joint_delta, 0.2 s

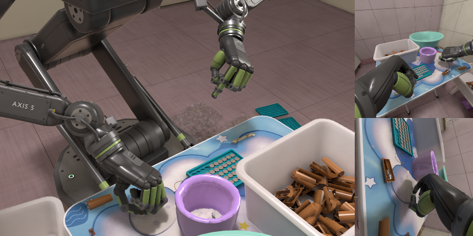R joints -2 54 -34 114 6 -41 14, 416 -287 13, 33 -32 -89, 79 61 7, 0, tips 17 34 106, 19 55 108, 6 43 69, -10 41 61, -21 40 55. L joints 44 50 -86 131 2 -42 97, 344 6 135, 1 -60 -80, -95 26 -20, 0, tips 21 -44 81, 18 -48 125, 6 -44 75, -10 -40 66, -22 -39 60. Torso joints 235. Camera 827 -602 624, -57 57 -59, 71 71 0

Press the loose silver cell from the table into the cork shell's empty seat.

R495515518504572510536501t501501498i501499498m500500500r499500501l500500501 Lt500500500i500500500m500500500r500500500l500500501
